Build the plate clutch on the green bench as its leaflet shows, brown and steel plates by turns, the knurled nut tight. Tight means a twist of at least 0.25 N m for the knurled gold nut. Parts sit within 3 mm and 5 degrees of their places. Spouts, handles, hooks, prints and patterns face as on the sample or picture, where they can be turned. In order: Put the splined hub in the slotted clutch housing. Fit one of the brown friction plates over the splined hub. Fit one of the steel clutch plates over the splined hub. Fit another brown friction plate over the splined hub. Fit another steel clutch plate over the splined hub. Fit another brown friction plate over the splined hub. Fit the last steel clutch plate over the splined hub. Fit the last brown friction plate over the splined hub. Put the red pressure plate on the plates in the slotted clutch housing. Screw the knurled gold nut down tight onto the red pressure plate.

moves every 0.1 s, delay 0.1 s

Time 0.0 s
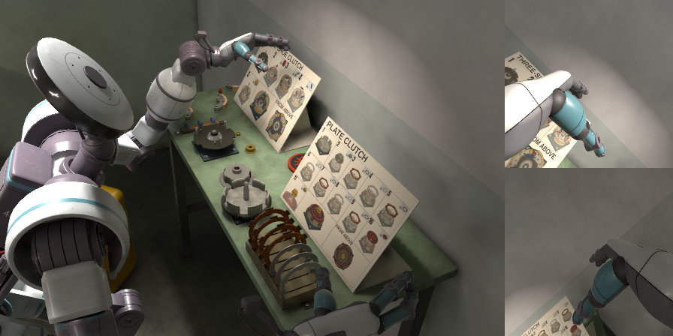C537 R546663394539516590590474465119t521486652i530630654m506630655e442762347 L516662612588511453452516414119t521513652i530370654m506370654e395760623

hold
R500498500 L500498500
R500495500e498494498 L500495500e502497498
R499491500e495488496 L499490500e503493497
R499486499e495484496 L499486500e503489496
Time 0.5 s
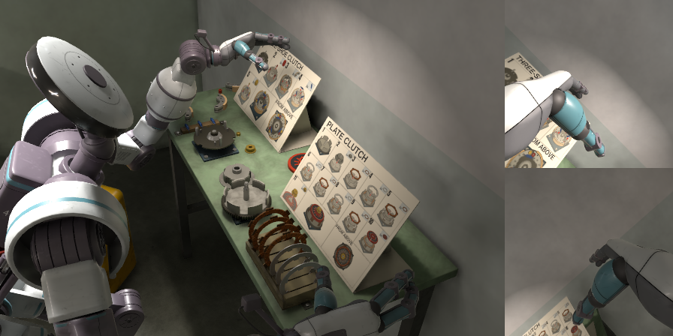C537 R546661394539516591590474465119t521486652i530630654m506630655e441760346 L516660612588510453452516414119t521513652i530370654m506370654e395758623

R499483499e496481496 L499483500e502485497
R500479500e497477496 L500479500e503481497
R500475501e497474495 L500475500e504478498
R500471500500500499500e499471494 L500471500e506476499
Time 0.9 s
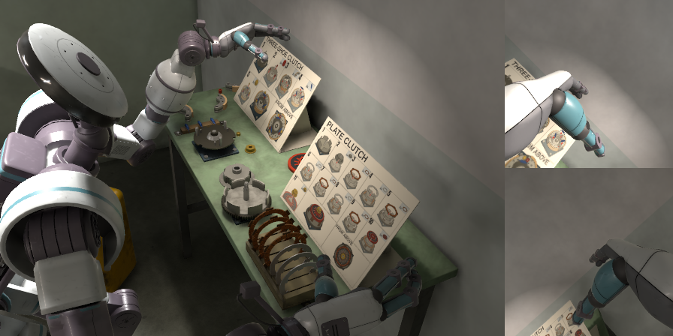C537 R545652394539516591590474465119t521486652i530630654m506630655e440750344 L516651612588510453452516414119t521513652i530370654m506370654e397750622

R500473500e499473495 L499473500e504477499
R500476500e499476497 L500475499500500499500e503479498
R499478500e499477498 L500478499e502480498
R499479500e499479499 L500480500500500500500e502481498
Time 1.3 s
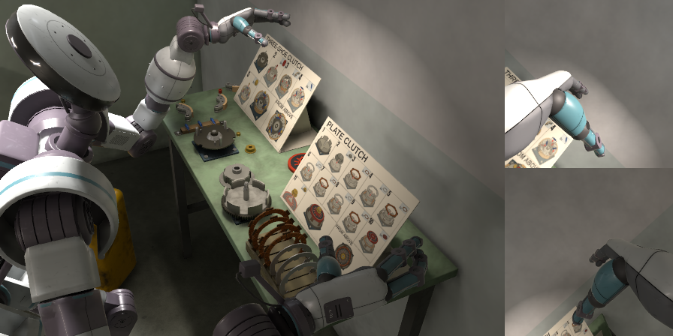C537 R545641394539515591590473465119t521486652i530630654m506630655e440739342 L516640612588510453452517414119t521513652i530370654m506370654e399741621

R500479500e500479499 L500479500e502480498
R500478500e500477499 L500477500e503479498
R500478500e499478499 L500478500e502479497
R500478500e499478499 L500478500e502480497
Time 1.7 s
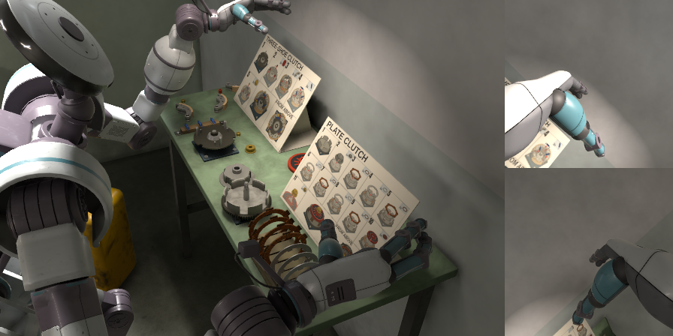C537 R545631394539515591590473465119t521486652i530630654m506630655e440730342 L516631612588510453452517414119t521513652i530370654m506370654e400732620

R500478500e499478500 L500478500e501480497
R500477499e499477500 L500477500e501478497
R500476499e499477500 L499476500e501478497
R500475500e500476500 L499475500e502478497
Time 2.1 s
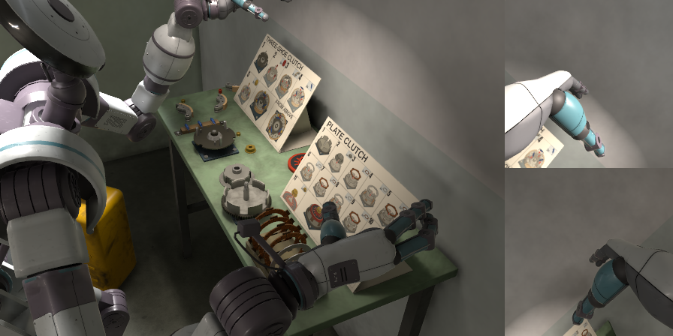C537 R545622393539515591590473465119t521486652i530630654m506630655e440720342 L516621612588510453452517414119t521513652i530370654m506370654e400723619

R499476500e499476500 L499475500e502478496
R499476500e499476500 L500475500500500499500e501477496
R499477500500500499500e498478501 L500477500e500479495
R499478500e498479502 L500478500e500479495
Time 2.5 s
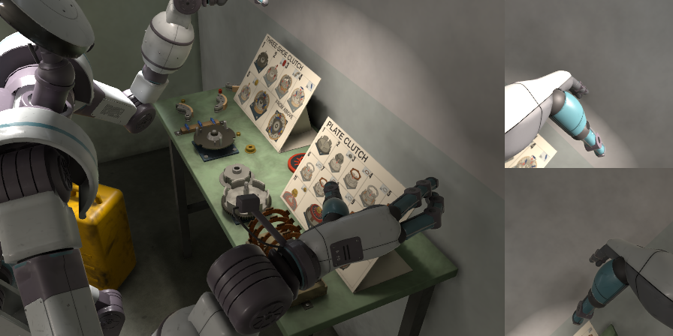C537 R545611393539515591590473465119t521486652i530630654m506630655e439710342 L516610612588509453452517414119t521513652i530370654m506370654e401714617

R500478500e498478502 L499478500e500478494
R500478500e498477502 L499478500e499478493
R499477500e498477502 L499478500e499478493
R499478500e497477502 L500478499e499478493
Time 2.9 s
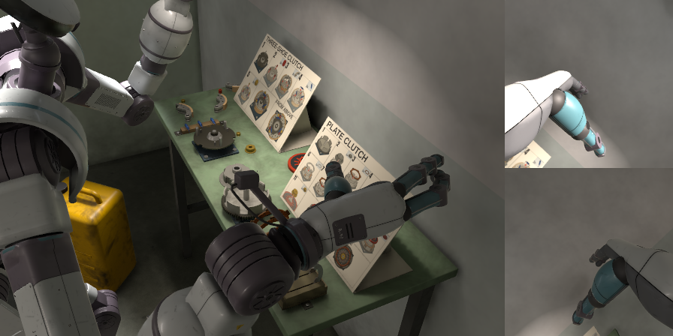C537 R545602393539515591590472465119t521486652i530630654m506630655e439701343 L515601612588509453452517414119t521513652i530370654m506370654e401704615

R500478500e497477502 L500478500e499477492
R500479500e497477503 L500479500e498478490
R500481500e496477503 L500481500e498478489
R501483500e495479503 L501484500e497480488
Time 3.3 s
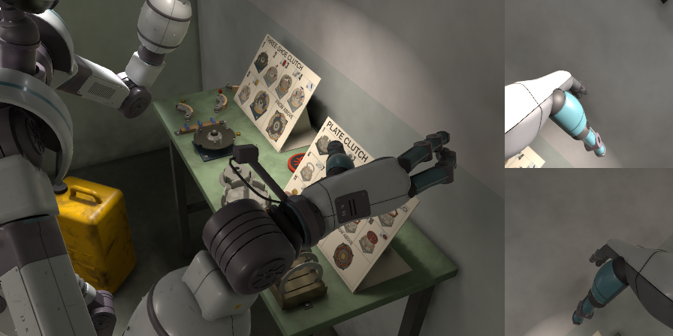C537 R544593393539515591590472465119t521486652i530630654m506630655e437691344 L515592612588509453452517414119t521513652i530370654m506370654e400695611

R502488500500500501500e494481504 L501488500e495482487
R502492501e494485504 L502493500500500501500e495487488
R502498501e495491501 L503499501500500502500e498493491
R503503501499501502500 L503505501e501499495
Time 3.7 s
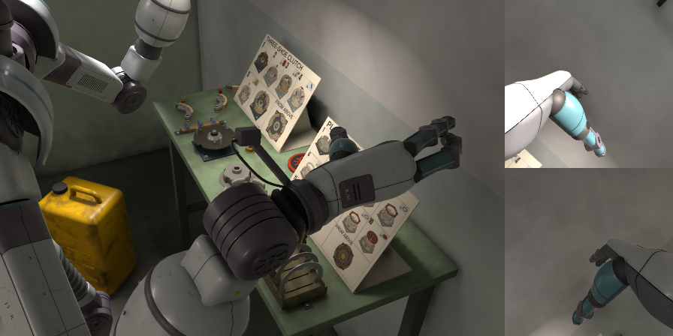C537 R545589394539515591590473466119t521486652i530630654m506630655e435685346 L516589612588510453452517414119t521513652i530370654m506370654e399689606

R502503500 L502504501
R500497500500500500500
hold
hold
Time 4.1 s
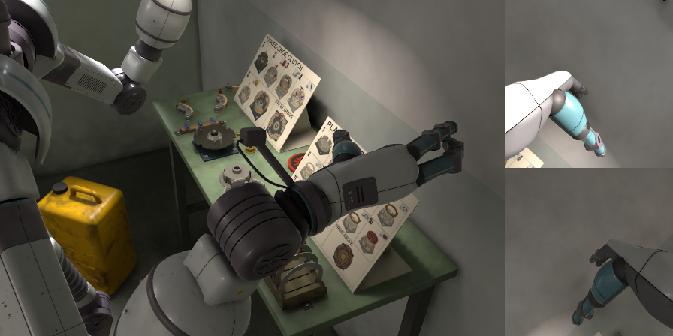C537 R546591394539516591590474465119t521486652i530630654m506630655e435685345 L517590613587510453452516414119t521513652i530370654m506370654e399690605

R504503495502501501500 L498501494503501503500
R510509491504501502500 L498504488505502505500
R515516487506501504500 L497507481508504508500
R519522484507501505500 L496511476511505511500
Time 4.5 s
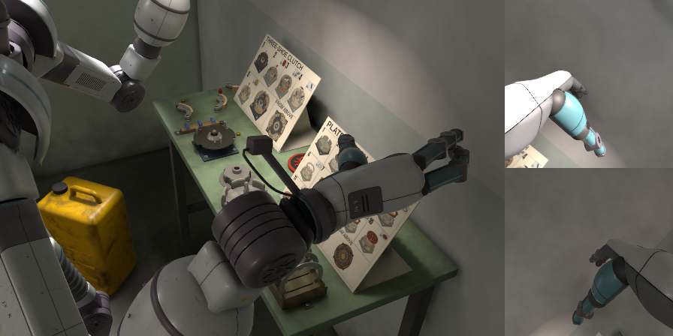C537 R550594391540513591591479463119t521486652i530630654m506630655e434687347 L516593608585520451448518417119t521513652i530370654m506370654e397688608

R522527483508502506500 L495512473513506512500
R523531482509502506500 L495514471513506513500
R525535483510502507500 L495516471514506513500
R526539483510502508500 L495517470514506513500
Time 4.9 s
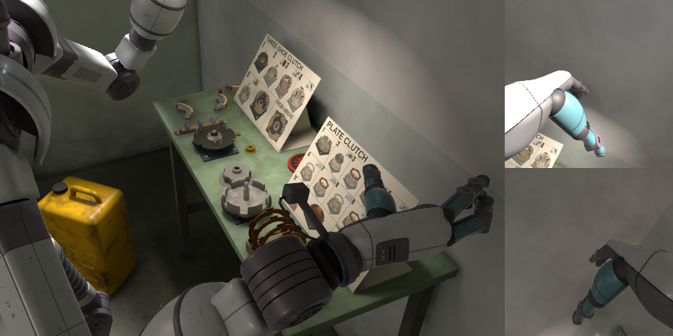C537 R559607383541504591591492460119t521486652i530630654m506630655e434691351 L513600596576544451438524425119t521514652i530370654m506370654e393680617

R525543485510502508500 L496518471514506514500
R524545488510502508500 L496519470514506514500
R522545491510501508500 L496521471514505513500
R520543493509501508500 L496523470514505513500
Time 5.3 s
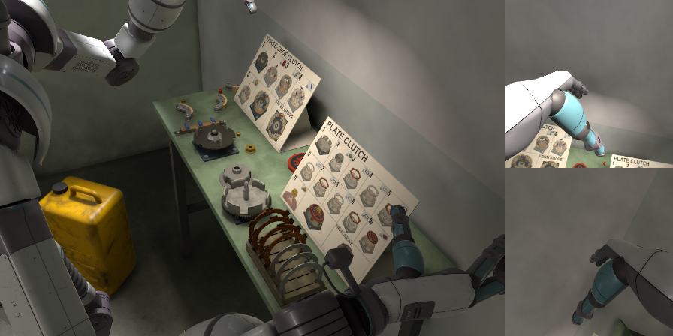C537 R570625378542496591590509458119t521486652i530630654m506630655e433697357 L511610584562566458428525435119t521514652i530370654m506370654e393672623

R517540495508501507500 L496525470514505513500
R515536496507501506500 L496526471514505513500
R512530498506501505500 L496529472515504513500
R508522500504501504500 L496531472515504513500
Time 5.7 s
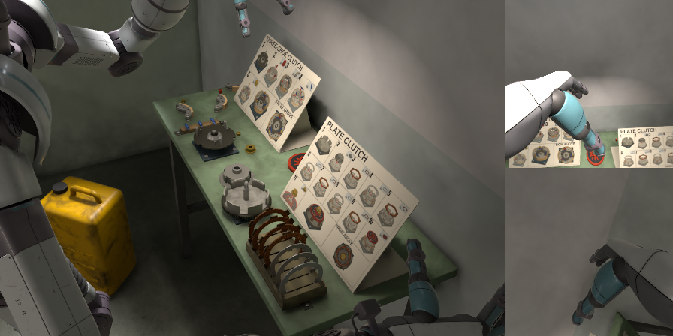C537 R576640376544490589589522459119t521486652i530630654m506630655e432701362 L509623572545584471420524445119t521514652i530370654m506370654e398666625

R504512500 L496535472515504512500
L495537473515504512500
R500499500 L495539474516504512500
R500498500500500500500 L494541475516505511500
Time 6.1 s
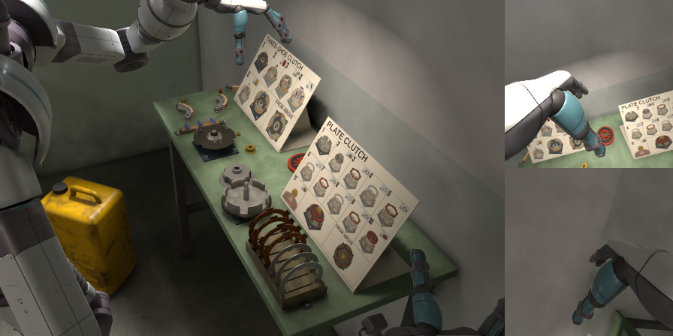C537 R577643376544489589588524459119t521486652i530630654m506630655e432701363 L506639562529595489414521454119t521514652i530370654m506370654e405664623

L494545477516505511500
R500500500 L493547479516506510500
L492549481516506509500e505505494
L490551483516507509500e501506496
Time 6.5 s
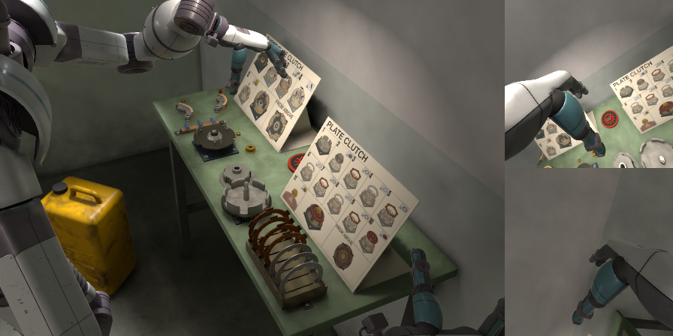C537 R578643376544489589588524459119t521486652i530630654m506630655e432701363 L503659554515598511408518466119t521514652i530370654m506370654e408666620

L489553486515508509500e498507496
L488554489515509509500
L487555492515510508500
L486555494515511507500
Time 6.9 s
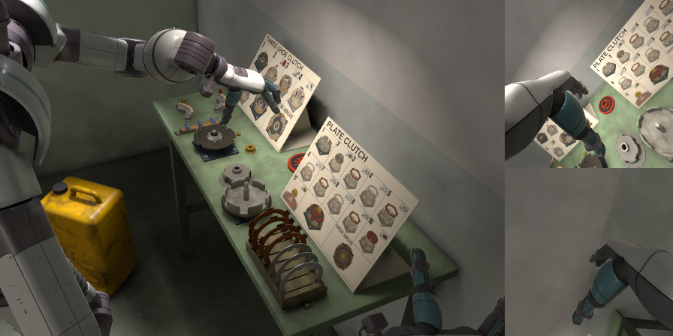C537 R578643376544489589588524459119t521486652i530630654m506630655e432701363 L497682550506595532402512482119t521514652i530370654m506370654e406669618

L484555496514512507500e486508502
L484554497513512507500e485506503
L485551499512511506500e485505503
L486546500511511505500e486505503
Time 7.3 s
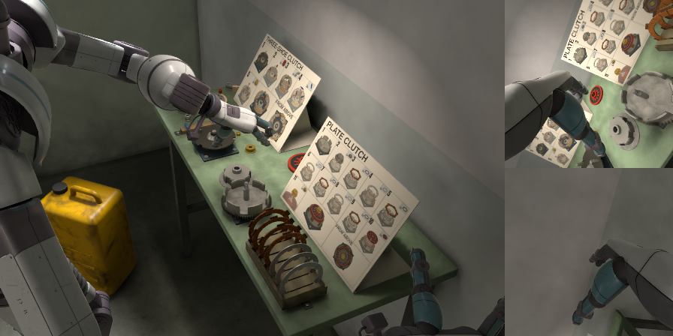C537 R577643376544489589588524459119t521486652i530630654m506630655e432701363 L491704549504587550400505500119t521514652i530370654m506370654e401673619

L488537501508509504500e489505502
L492525501505506503500e493504501
L496511500e497501500
L499504500501501501500
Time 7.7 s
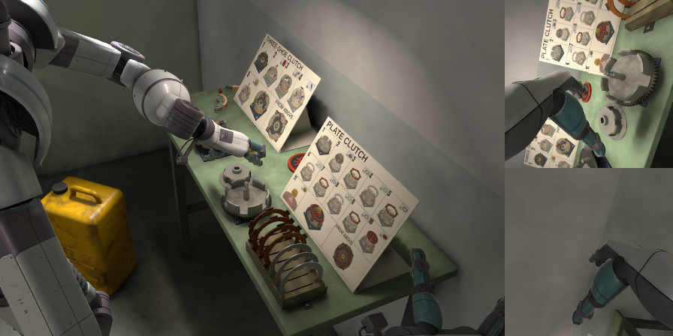C537 R578643376544489589588524459119t521486652i530630654m506630655e432701363 L487715550506582557400500510119t521514652i530370654m506370654e397674619

hold
hold
hold
Li499500500m500508500
Li496500500m500532494
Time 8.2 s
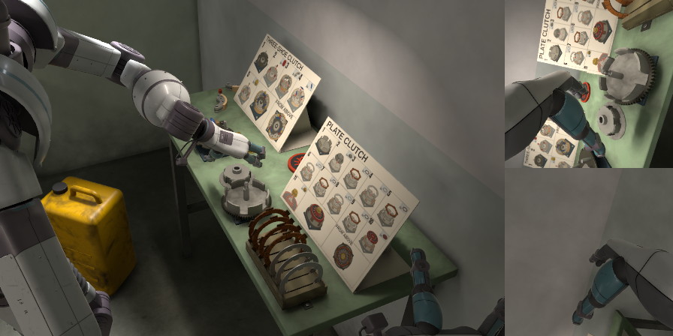C537 R578643376544489589588524459119t521486652i530630654m506630655e432701363 L487715550505582557400499510119t521514652i530370654m506370654e398674619

Li493500499m501561471
Li493500499m502562446
Lm502536453
Lm501512475
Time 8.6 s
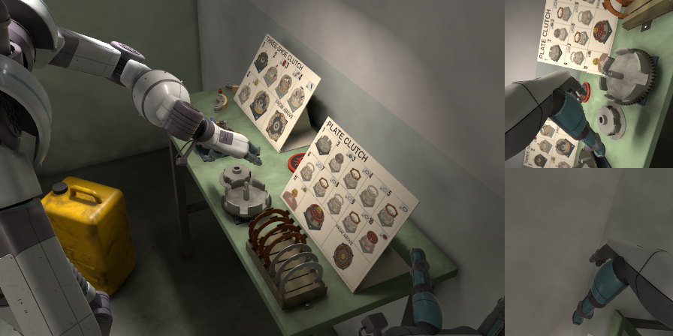C537 R578643376544489589588524459119t521486652i530630654m506630655e432701363 L487715550505582557400499510088t521514652i522371653m507440612e398674619

Lm501503491
Lm501501493
hold
hold
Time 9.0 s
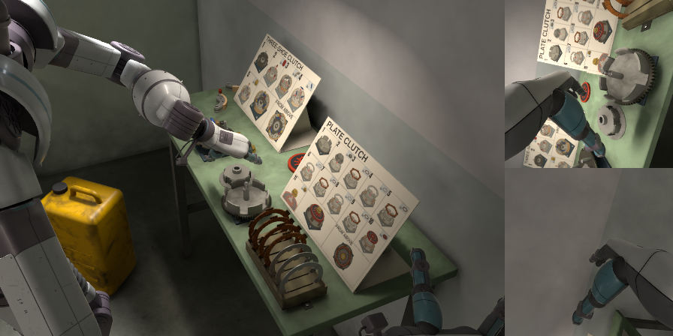C537 R578643376544489589588524459119t521486652i530630654m506630655e432701363 L487715550505582557400499510086t521514652i521371653m509446594e398674619

hold
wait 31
L500507505500501500500t500497501i500509502
L501515510500502499500t500494501i500511502
L502523516500504499500t500491501
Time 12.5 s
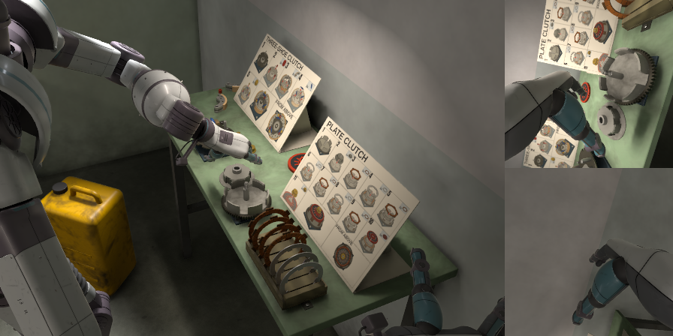C537 R578643376544489589588524459119t521486652i530630654m506630655e432701363 L488717551506582557401499511081t522512652i521376654m509445593e395674621

L502526519499505500500t500495501i500504501
L502526518499505500500t500486503i501514502m500500498
L501523515t500498500i500499500m499500500
L501519509500502499500t500496500i500503500
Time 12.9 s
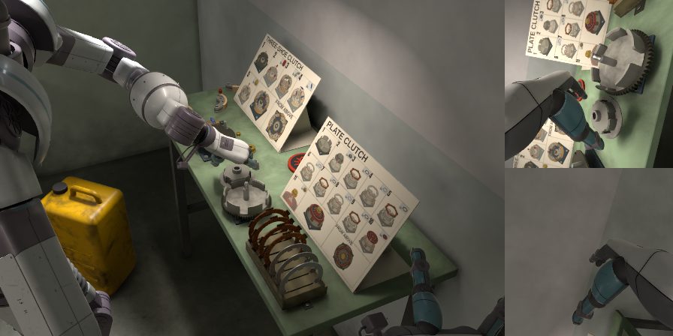C537 R577643376544489589588524459119t521486652i530630654m506630655e432701363 L489728558510582556401500517063t522500655i522389656m509445592e388672624

L501516504t500489501i500510501m500500497e495499502
L500514501500501500500t500478501i501523501
L500512500t500506499i500491499m500500502
L499510500t500510498i500485498
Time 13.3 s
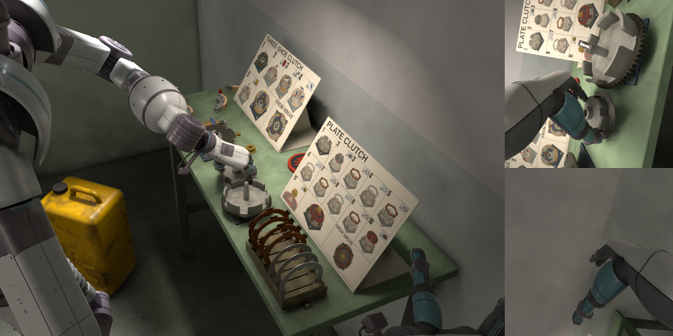C537 R577643376544489589588524459119t521486652i530630654m506630655e432701363 L489733560511582557402500518054t521494655i521394657m508445589e387673624

Lt501511497i500485497m500500503
Lt500504499i500495499
Li500501500
hold
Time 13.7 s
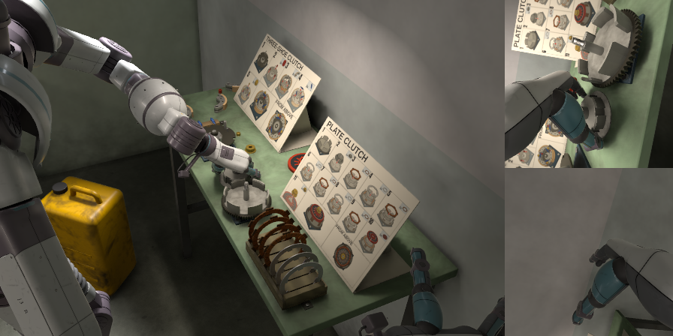C537 R578643376544489589588524459119t521486652i530630654m506630655e432701363 L489735560511582556402500518072t521504653i521379654m508446593e386673624

Lt500499500
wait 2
Lt500496500i500504500
Lt500494500i500505500
Lt500494500i500505500
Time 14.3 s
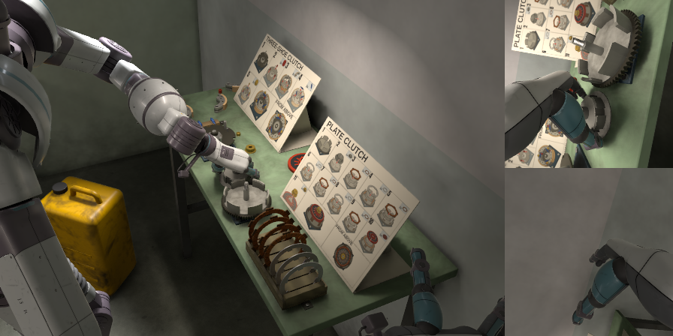C537 R578643376544489589588524459119t521486652i530630654m506630655e432701363 L489735560511582556402500518064t521499653i522385655m508446593e386673624

Lt500495500i500505500
Lt500495500i500505500
Lt500495500i500505500
Lt500499500i500505500
Li500505500
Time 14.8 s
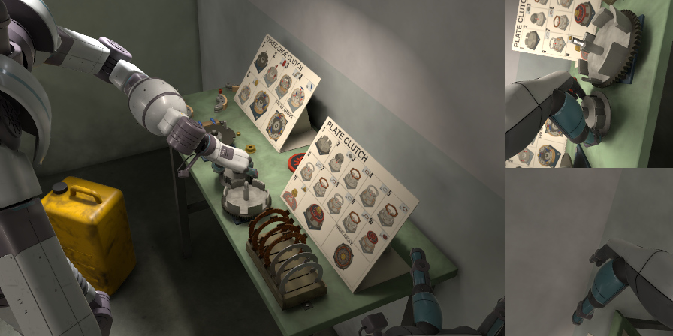C537 R578643376544489589588524459119t521486652i530630654m506630655e432701363 L489735560511582556402500518055t521494653i522393655m508446593e386673624

Lt500492500i500507500m500500499
Lt501477499i502520499m500500496
L500500500t502463496i503533496
Lt502461495i504536495m500500496
Lt502460494i504539494m500500496
Lt502462494i504537494m500500496
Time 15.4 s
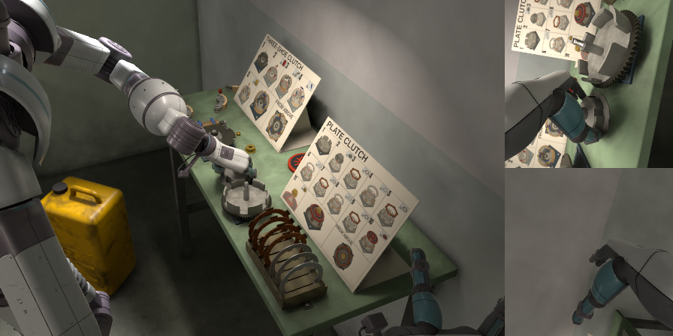C537 R578643376544489589588524459119t521486652i530630654m506630655e432701363 L489736560511582556402500518047t522488653i522396654m508445587e386673624

L500496499m500500496
L500488498m500500496
L501478496500502500500
L501469493500504500500m500500496
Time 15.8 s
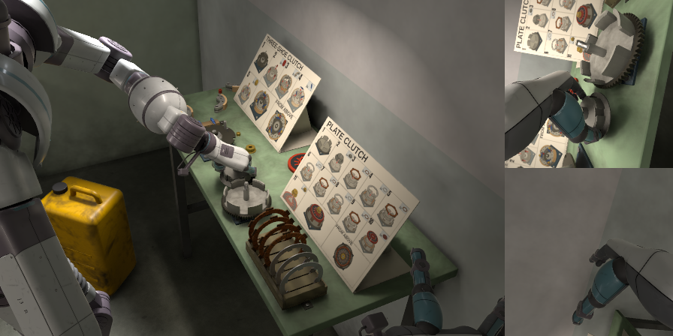C537 R578643376544489589588524459119t521486652i530630654m506630655e432701363 L489731559511582556402500519047t522488653i522397655m508445582e387672625

L501461490500507500500e506485507
L502456488500508500500e508481509
L504455483500510500500m500499499e512483506
L505460474500512500500e516488502
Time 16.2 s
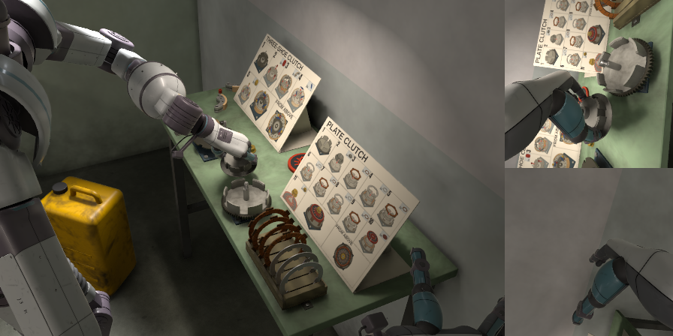C537 R578643376544489589588524459119t521486652i530630654m506630655e432701363 L490714554518582554405501531047t522488653i522397655m508445579e390665627

L506473464500514500500e521497496
L508486457500515500500e524504489
L508498456500514501500e524509485
L508500459500512500500e523509485
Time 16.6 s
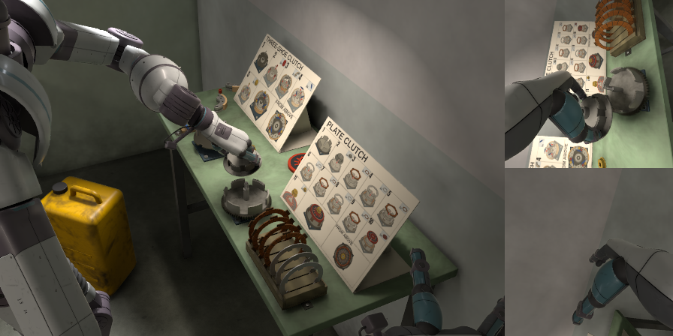C537 R578643376544489589588524459119t521486652i530630654m506630655e432701363 L494707537529582550413500550047t522488653i522397655m508444579e399666624

L506502466500510500500e518508487
L504503475499507500500e513506491
L503500485499505500500
hold
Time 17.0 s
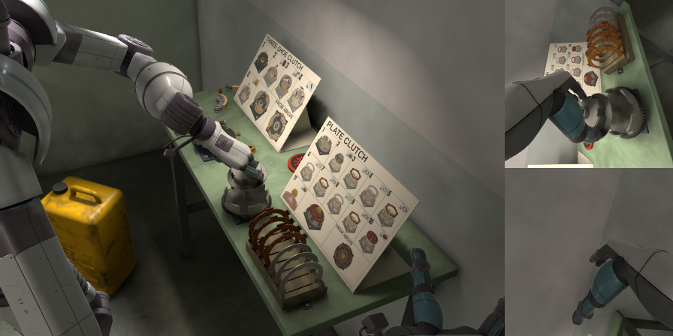C537 R578643376544489589588524459119t521486652i530630654m506630655e432701363 L496708526534582546419500559047t522488653i522397655m508444579e406669619

L500499499
hold
hold
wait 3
L500500500497500501500
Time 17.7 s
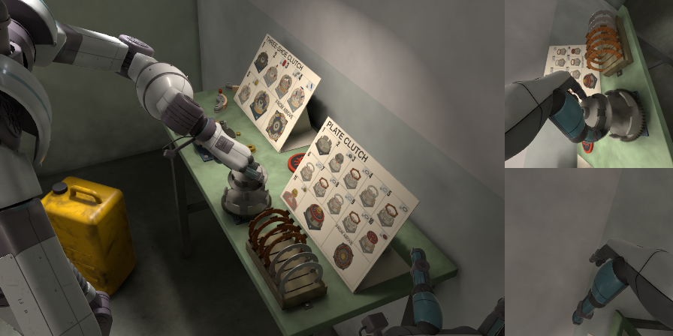C537 R578643376544489589588524459119t521486652i530630654m506630655e432701363 L496708526534582546420500560047t522488653i522397655m508444579e405669619

L501500501494500503500
L501500501491501505500
L501501501489501505500
L501502501490501505500
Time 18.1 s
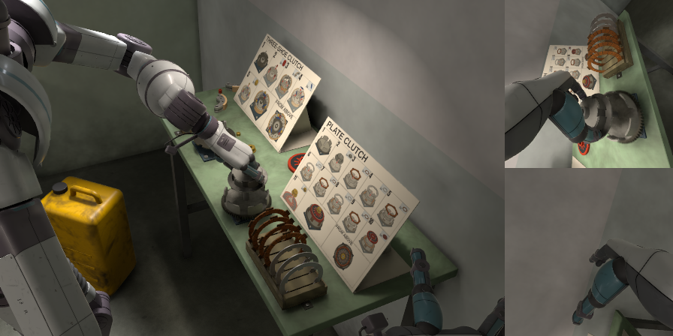C537 R578643376544489589588524459119t521486652i530630654m506630655e432701363 L496709526530588537420502560047t522488653i522397655m508444579e403667622

L501503501493500503500
L500504500496500502500
L499508500
L500511500
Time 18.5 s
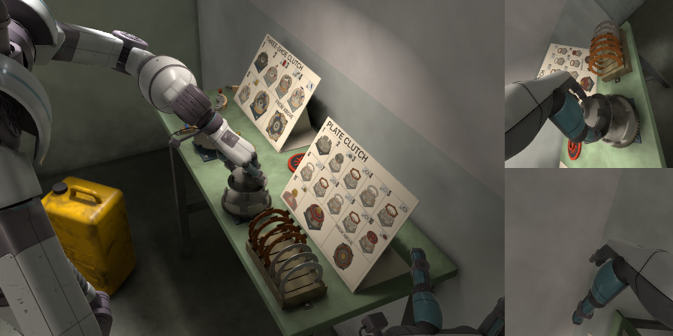C537 R578643376544489589588524459119t521486652i530630654m506630655e432701363 L496711526526592529420503560047t522488653i522397655m508444579e400667623

L500513500
L500513500
L500511500
L500514499
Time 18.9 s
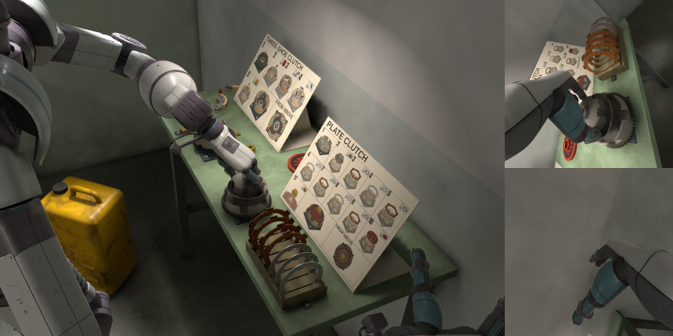C537 R578643376544489589588524459119t521486652i530630654m506630655e432701363 L496716526526592529420503560047t522488653i522397655m508444579e399669622

L501519500
R501501500 L502521501
L501515501
L501511501e498501500
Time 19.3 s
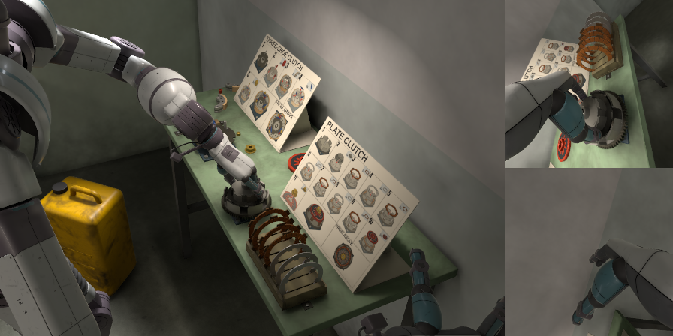C537 R577643376544489589588524459119t521486652i530630654m506630655e432701363 L496724525526592529420503560047t523488653i522398655m508444579e397672621

L502508501t500462493
L502504501
hold
hold
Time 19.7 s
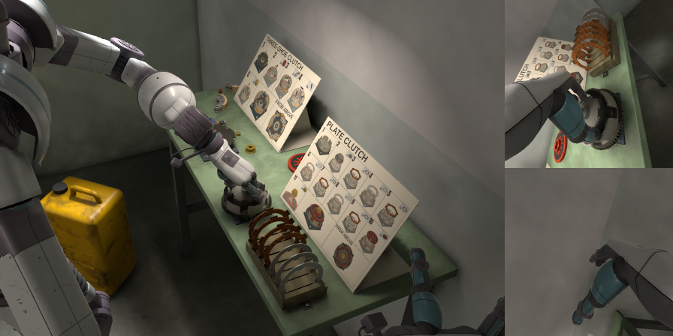C537 R577643376544489589588524459119t521486652i530630654m506630655e432701363 L496726525526592529420503560047t522488653i523398655m508444578e397672621

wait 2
L501504501t500471496i502527496
Lt500490500i501509500
L501500501t501500500i500499500
L501494501t501500500m500500501
L500485500t501500500
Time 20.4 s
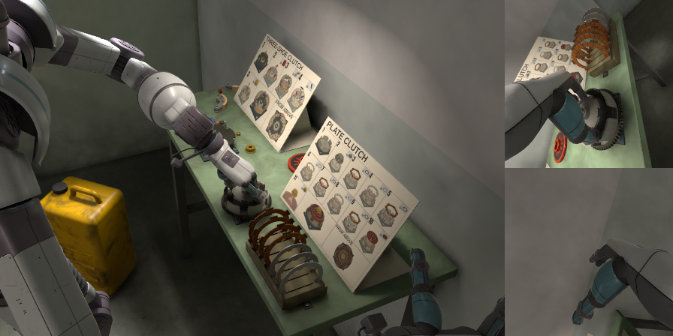C537 R577643376544489589588524459119t521486652i530630654m506630655e432701363 L496726525526592529420503560051t523491653i523396655m508444578e397672621

L498476497t499500500i499500500
L496475496t499501500i500498500
L496479495t499505500i500494500m500501504
L498488497t499505500i500493500m500502509
